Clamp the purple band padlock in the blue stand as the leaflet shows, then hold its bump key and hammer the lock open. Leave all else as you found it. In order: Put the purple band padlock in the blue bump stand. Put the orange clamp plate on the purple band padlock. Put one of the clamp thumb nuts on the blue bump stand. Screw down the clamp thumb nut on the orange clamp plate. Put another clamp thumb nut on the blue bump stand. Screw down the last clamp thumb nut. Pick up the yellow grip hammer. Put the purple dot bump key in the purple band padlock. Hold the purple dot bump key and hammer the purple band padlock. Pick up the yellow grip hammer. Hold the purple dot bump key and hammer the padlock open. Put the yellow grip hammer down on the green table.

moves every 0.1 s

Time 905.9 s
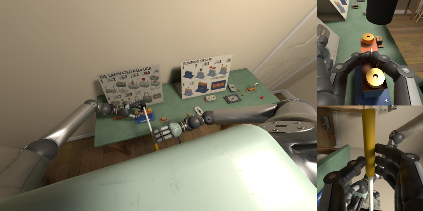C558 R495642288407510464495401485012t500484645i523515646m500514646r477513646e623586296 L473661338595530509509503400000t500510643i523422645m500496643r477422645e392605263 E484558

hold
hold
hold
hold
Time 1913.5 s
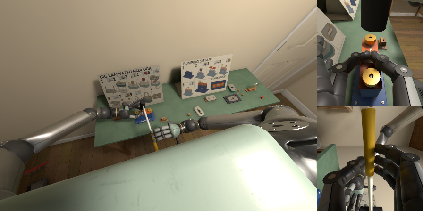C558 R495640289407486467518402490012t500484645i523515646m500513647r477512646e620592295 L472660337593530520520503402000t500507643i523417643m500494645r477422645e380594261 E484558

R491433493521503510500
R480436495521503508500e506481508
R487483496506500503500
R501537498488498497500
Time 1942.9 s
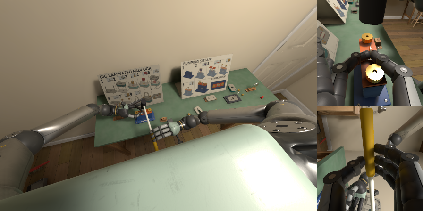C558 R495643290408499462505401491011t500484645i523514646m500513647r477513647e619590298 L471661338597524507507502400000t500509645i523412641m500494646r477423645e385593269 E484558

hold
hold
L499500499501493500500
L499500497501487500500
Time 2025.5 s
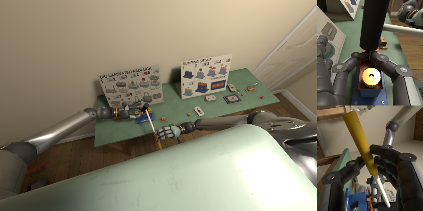C558 R500657293408483465515401508012t500483644i523509644m500513645r477517647e613602294 L472661338593530521521504402000t500507644i523422645m500494645r477421645e381596260 E484558

R508414489526505507500i500494498r500484495
R496451493i500488495r500493498
R480508499497499500500
R478530502490498498500i500489496r500490496
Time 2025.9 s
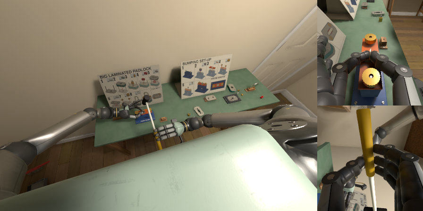C558 R498640291407485465520403489012t500483644i523512645m500513645r477513646e620592295 L471661339593530521521504402000t500507643i523422645m500494645r477421645e381596261 E484558

R489515501
hold
hold
hold
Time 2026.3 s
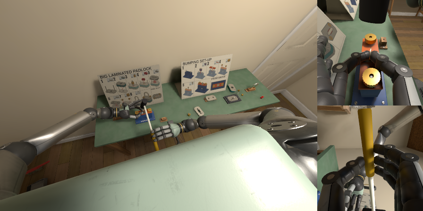C558 R495644291407485465519402494012t500483644i523513645m500513645r477512646e618596294 L472661338593530521521504402000t500507644i523422645m500494645r477421645e381596260 E484558

hold
hold
R500500500
R500500500
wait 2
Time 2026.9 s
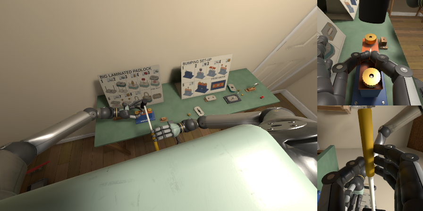C558 R495644291407485465518402494012t500483644i523513645m500513645r477512646e618596294 L472661338593530521521504402000t500508644i523422645m500494645r477421645e381596260 E484558

L499504498500497501500
L499503498500496501500
L499504499499501501500
L499506500499507500500
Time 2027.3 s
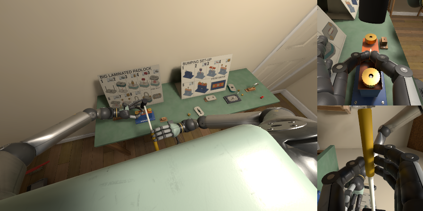C558 R495644291407485465518402494012t500483644i523513645m500513645r477512646e618596294 L472661338593530521521504402000t500508644i523422645m500494645r477421645e381596259 E484558

L499506500500506500500
L499506499
hold
L499506499499500501500
hold
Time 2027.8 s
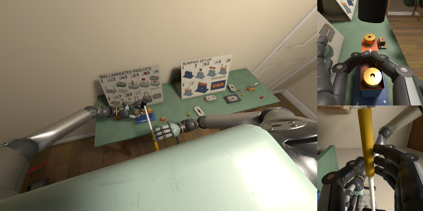C558 R495644291407485465518402494012t500483644i523513645m500513645r477512646e618596294 L472661338594530517517504401000t500508644i523422645m500495645r477421645e382595263 E484558

R500495499502500500500
R501473496508501498500e514478504
R500447493515502497500
R491425494523504502500t500521491r500492497
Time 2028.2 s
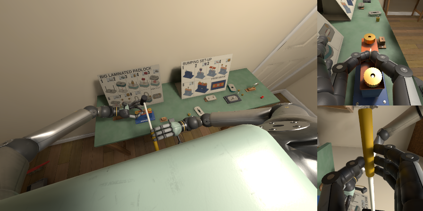C558 R495632289407491466516403482012t500483644i523513645m500513645r477512645e624587295 L472661338594530517516504401000t500508644i523422645m500495645r477421645e382595263 E484558

R483428496523504506500
R492488497504500501500
R506555499483497495500
R514587505472495492500i500490496r500489496
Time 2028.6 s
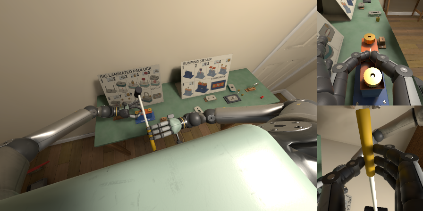C558 R493626289406493466515404476012t500483644i523513645m500513645r477513646e625585295 L472661338594530517516504401000t500508644i523422645m500495645r477421645e382595263 E484558

R514586511472495491500e472538505
R513584514474495490500
R512570512479496492500
R510507502498500499500i500492497r500486495
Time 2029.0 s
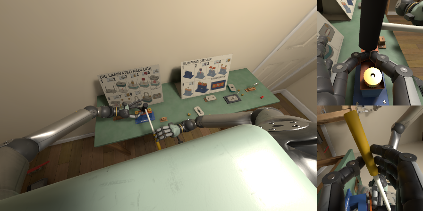C558 R499661293408490462505401514013t500483644i523507644m500514646r477521648e612601297 L472661338594530517517504401000t500508644i523422645m500495645r477421645e382595263 E484558

R509445493517503504500i500498500r500477492
R509416489525505507500
R499442491517503505500i500489495r500490496
R482495498501500501500i500484493r500497499
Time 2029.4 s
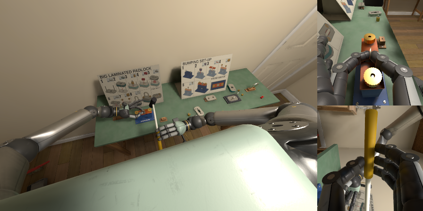C558 R501637291407494465511401488012t500483645i523515647m500513645r477510645e625585294 L471661338594530517517504401000t500508644i523422645m500494645r477421645e382595263 E484558

R476524503493498498500
R486516502495499499500i500486494r500494497
R497503500
hold
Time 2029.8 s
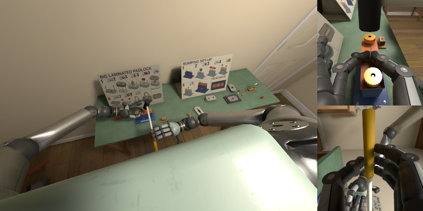C558 R495643291407492464510401495012t500483645i523514646m500513645r477511645e620593295 L472661338594530517516504401000t500508644i523422645m500495645r477421645e382595263 E484558

hold
hold
L499503500499506501500
L499500501499510501500
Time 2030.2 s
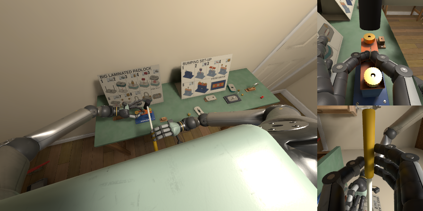C558 R495643291407492464510401495012t500483645i523514646m500513645r477511645e620593296 L472661338594530513513504401000t500508644i523422645m500495645r477421645e383594265 E484558

L500500501500507501500
hold
L499500499
Rt500521490r500495499
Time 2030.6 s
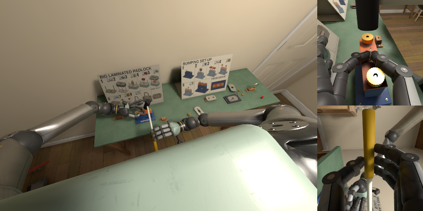C558 R495643291407492464510401495012t500483645i523514646m500513645r477511645e620593295 L472661338595531508507504400000t500508644i523422645m500495645r477421645e384593268 E484558

L500501499500499500500
L500500498500493500500e493504487
L500500496500487500500
L499500497500490500500
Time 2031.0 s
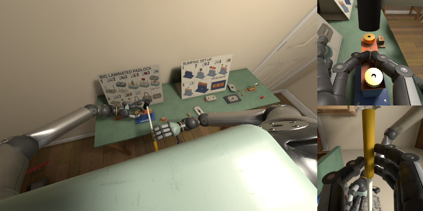C558 R495643291407492464510401495012t500483644i523514646m500513645r477511646e620593295 L472661338594531517516504401000t500508644i523422645m500495645r477421645e381594262 E484558

L499499498
R500500499 L500500499500499500500
hold
L500500498500498500500
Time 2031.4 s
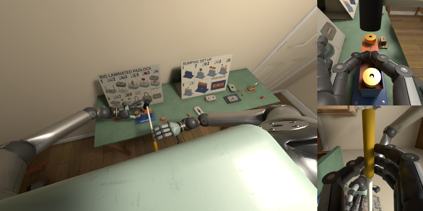C558 R495643291407492464510401495012t500483644i523514646m500513645r477511646e620593295 L472661338593531520520504402000t500508644i523422645m500495645r477421645e381595260 E484558

L500500497500492500500
L500500496500487500500
L499500496500490500500
L499500498500496500500
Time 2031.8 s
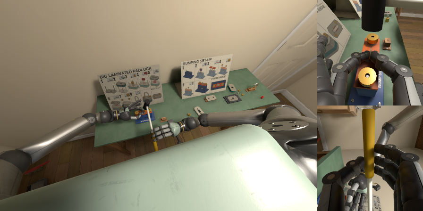C558 R495643291407492464510401495012t500483644i523514646m500513645r477511646e620593295 L472661337589531532533504406000t500508644i523422645m500494646r477421645e379598253 E484558

L500500499
hold
Lt500485492m500523486
Lt500495498m500508496
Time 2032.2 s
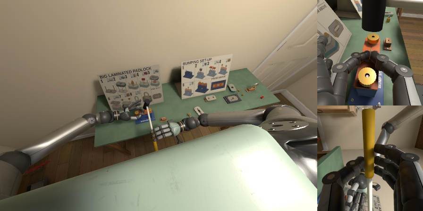C558 R495643291407492464510401495012t500483644i523514646m500513645r477511646e620593295 L472661337589531533533503406000t500508644i523422645m500494646r477421645e378598252 E484558

Lt500501500m500500501
Lm500500499
Lt500501500m500500499
L500499499t500501500m500500499
Lt500503500m500498500
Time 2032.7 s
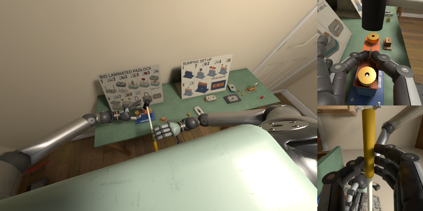C558 R495643290407492464510401495012t500483644i523514646m500513645r477511646e620593295 L472661337589531533533503406000t500510644i523422645m500492646r477421645e379598252 E484558

Lt500508500i500492496m500492500r500492496
Lt500511500i500486492m500488500r500484491
Lt500510501i500481488r500484490
Li500487491r500486490
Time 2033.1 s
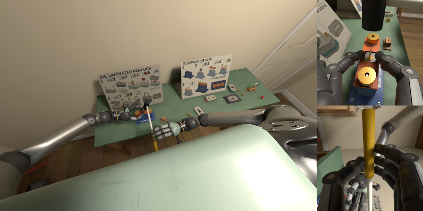C558 R495643290407492464510401495012t500483644i523514646m500513645r477511646e620593295 L472661337589531533533503406019t500519644i523409638m500482646r477408638e378598252 E484558

Li500489492m500497501r500491493
Li500493495r500494495
Lr500496497
Lt500501500r500497498
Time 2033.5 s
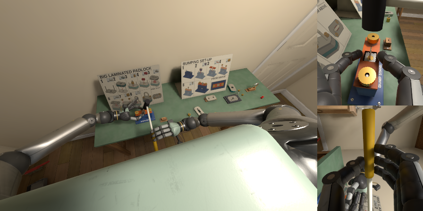C558 R495643290407492464510401495012t500483644i523514646m500513645r477511646e620593295 L472661337589531533533503406025t500522645i523399631m500479647r477398630e378598252 E484558

Ri500485493m500491497r500495498 Li500498498
hold
hold
L495498497
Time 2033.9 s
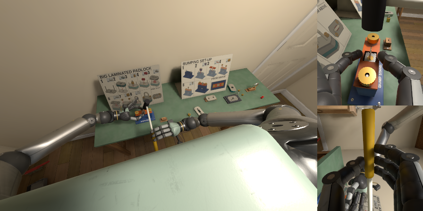C558 R495643290407492464510401495012t500483644i523514646m500513645r477511646e620593295 L472661337589531533533503406026t500523645i523399631m500479647r477397629e378598252 E484558

L491496495
L493497496
L497498498
L499499499
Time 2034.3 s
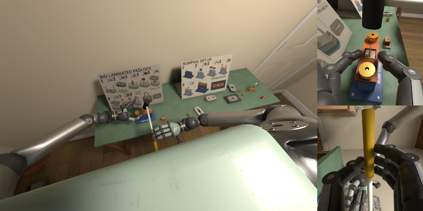C558 R495643291407492464510401495012t500483644i523514646m500513645r477511646e620593295 L469660336589531533533503406026t500523645i523399631m500479647r477397629e377597251 E484558

hold
hold
hold
R510499501
R520499504e508487501
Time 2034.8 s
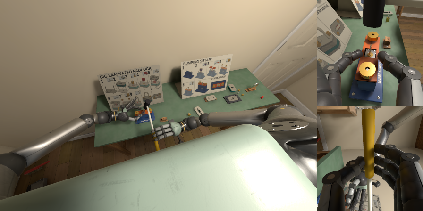C558 R498643291407492464510401495012t500483644i523514646m500513645r477511646e621592295 L469660336589531533533503406026t500523645i523399631m500479647r477397629e377597251 E484558

R528499506
R533499508
R539501512501499498500
R541504516502498497500
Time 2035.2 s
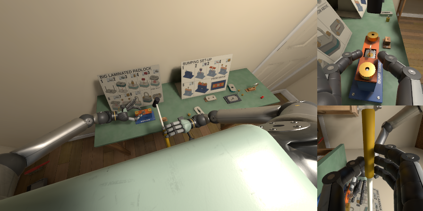C558 R513644296407495463508400495012t500483644i523514646m500513645r477511646e626584294 L469660336589531533533503406026t500523645i523399631m500479647r477397629e377597251 E484558

R542506520503497495500
R542508522502497493500
R541509523502497493500
R540510523503496493500
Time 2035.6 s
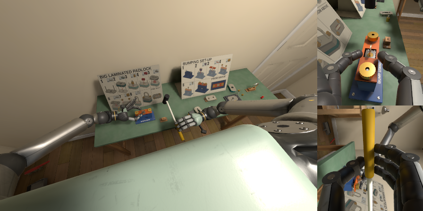C558 R532648306409505460498400492012t500483644i523514646m500513645r477511646e629575294 L469660336589531533533503406026t500523645i523399631m500479647r477397629e377597251 E484558

R540509523503496493500
R540509524503496493500
R537510527502496493500
R531511532501497493500
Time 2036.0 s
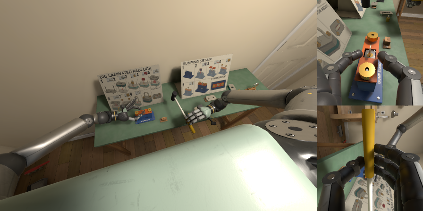C558 R549652318412515455488401489012t500483644i523514646m500513645r477511646e627572300 L469660336589531533533503406026t500523645i523399631m500479647r477397629e377597251 E484558

R515510538498500495500
R502510544496501497500
R493510547495502498500
R490510548495503498500e461514532
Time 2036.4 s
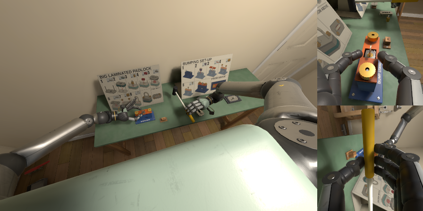C558 R551657338411516457484401497012t500483644i523514646m500513645r477511646e614576314 L469660336589531533533503406026t500523645i523399631m500479647r477397629e377597250 E484558

R490510546496503497500e458515528
R491511543497502496500e455518524
R490516530500501491500e467511517
R489520515504500485500
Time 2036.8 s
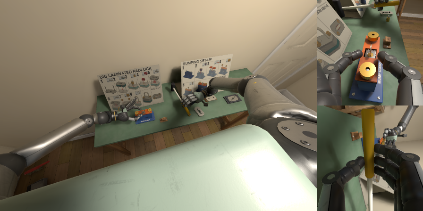C558 R547664353413524458473404500012t500483644i523514646m500513645r477511646e598582323 L469660336589531533533503406026t500523645i523399631m500479647r477397629e377597250 E484558

R490518504508499482500
R492514498511499482500
R494511496512499483500
R494510496512498483500
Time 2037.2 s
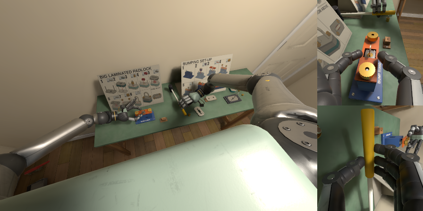C558 R544671354423552462449415486012t500483644i523514645m500513645r477512646e604577322 L469660336589531533533503406026t500523645i523399631m500479647r477397629e377597250 E484558

R493509497511498482500
R492508497510500482500
R492507497510500482500
R493506497510500482500r500493497
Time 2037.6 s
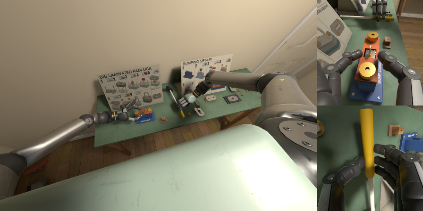C558 R541675353441575471429434474012t500483644i523514645m500513646r477512646e610573318 L469660336589531533533503406026t500523645i523399631m500479647r477397629e377597250 E484558

R492505497509501482500
R492505496508501482500
R492504497507501481500
R493504497506501480500
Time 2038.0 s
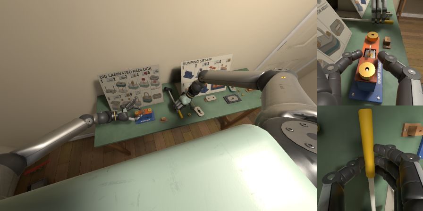C558 R539678352464591481414460469012t500484644i523513645m500513646r477513646e609571320 L469660336589531533533503406026t500523645i523399631m500479647r477397629e377597250 E484558

R493504497506501481500
R492503497505501481500
R493502497504501482500e469501520
R494501497503501484500i500487495r500491497e469499519
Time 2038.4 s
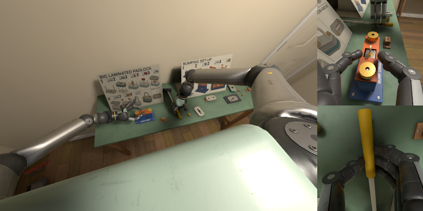C558 R536680352490599488406487468012t500484644i523513645m500513646r477513646e600571327 L469660336589531533533503406026t500523645i523399631m500479647r477397629e377597250 E484558

R495501497502501485500
R496501498501500487500
R497501498501500489500
R498501498501501490500
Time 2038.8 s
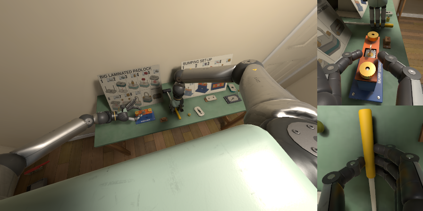C558 R535680351509599490405505469012t500484644i523514646m500514646r477513646e589571332 L469660336589531533533503406026t500523645i523399631m500479647r477397629e377597250 E484558

R498500498501501492500
R498499498501500494500e481498507
R499499499500500496500
R500499499
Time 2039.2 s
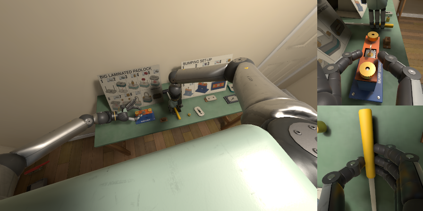C558 R535681351516598492406513469012t500484644i523514646m500514646r477513646e582571335 L469660336589531533533503406026t500523645i523399631m500479647r477397629e377597250 E484558

hold
hold
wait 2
R501500498
R501500497t500519491i500486494r500490496
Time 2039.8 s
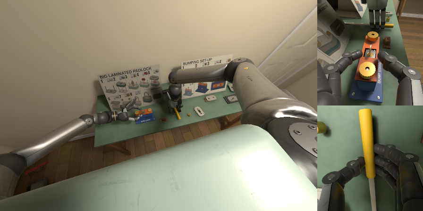C558 R535681351516598491406513469012t500484644i523514646m500514646r477513646e581571335 L469660336589531533533503406026t500523645i523399631m500479647r477397629e377597250 E484558

hold
hold
hold
R500499499500501498500e492498503
R500499500500502496500e486496505
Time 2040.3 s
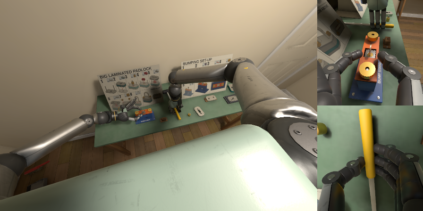C558 R535681351517598491406514470012t500484644i523514646m500514646r477513646e580571335 L469660336589531533533503406026t500523645i523399631m500479647r477397629e377597250 E484558

R499499500501503494500
R499500500501504493500e477498506
R499500500501503493500
R499499501502503494500e479496505
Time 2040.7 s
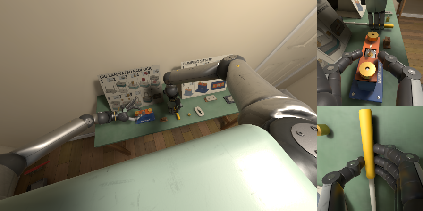C558 R535681351526596492406523474012t500484644i523514646m500514646r477512646e573570337 L469660336589531533533503406026t500523645i523399631m500479647r477397629e377597250 E484558

R500500499501503494500
R500500500500502496500e483497503
R501500499500501498500
hold
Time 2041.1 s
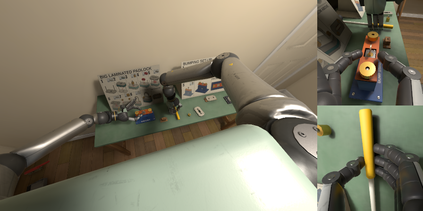C558 R535681352531595493407529477012t500484644i523514646m500514646r477512646e567569339 L469660336589531533533503406026t500523645i523399631m500479647r477397629e377597250 E484558

hold
hold
Rt500510496i500493497m500495498r500496498
Rt500499500i500499500m500499500r500499500
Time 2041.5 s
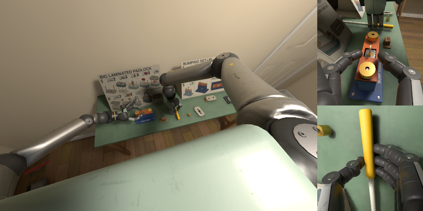C558 R535681352531595493407529477013t500483644i523514646m500514646r477512646e567569339 L469660336589531533533503406026t500523645i523399631m500479647r477397629e377597250 E484558

Ri500501500m500501500r500501500
hold
Rt500501499i500502500m500502500r500502500
Rt500500499i500502500
Rt500496499i500505500m500505500r500507500
Rt500492500i500508500m500508500r500513501
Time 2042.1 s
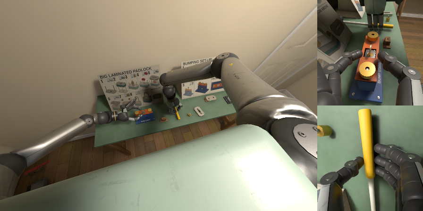C558 R535681351532595492407529477018t500480644i523517646m500516646r477514645e567569339 L469660336589531533533503406026t500523645i523399631m500479647r477397629e377597250 E484558

Rm500507501r500514502
Rt500496501r500514502
Rt500499501r500514503
Rm500501500r500514503
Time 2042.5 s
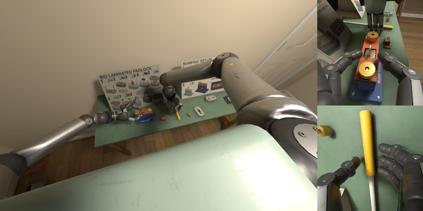C558 R535681352532595493407529477031t500474645i523523646m500523647r477520645e567568339 L469660336589531533533503406026t500523645i523399631m500479647r477397629e377597250 E484558

R500501499500499500500m500501500
Rr500514503
R499498499
R499492499r500515504e497493502
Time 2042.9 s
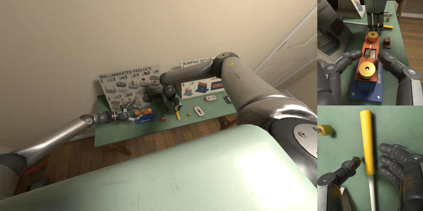C558 R534680352531595493407529477031t500474645i523523646m500524647r477526646e567568339 L469660336589531533533503406026t500523645i523399631m500479647r477397629e377597250 E484558

R500491499e496490503
Rr500505502e496494502
R501498499i500501501r500493499
Rr500490498
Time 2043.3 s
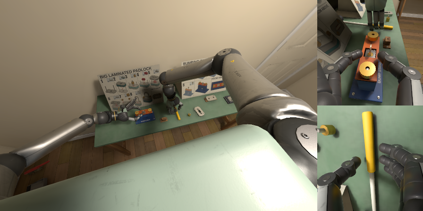C558 R535678351532595493407529477031t500474645i523524647m500524647r477531648e567565340 L469660336589531533533503406026t500523645i523399631m500479647r477397629e377597250 E484558

Rr500491498
Rr500495499
hold
hold
hold
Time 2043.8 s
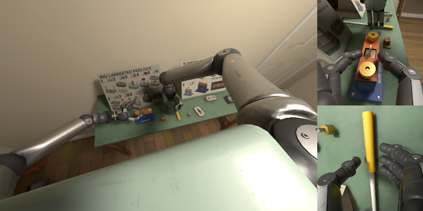C558 R535678352532595493407529477031t500474645i523524647m500524647r477525647e567565340 L469660336589531533533503406026t500523645i523399631m500479647r477397629e377597250 E484558

R501499499501500503500i500499500
R502500499502500505500t500504499i500497499m500498499r500498499
R503500499503499508500t500502500i500498500m500498500r500498500
R503500499503499510500t500502500i500498500m500499500
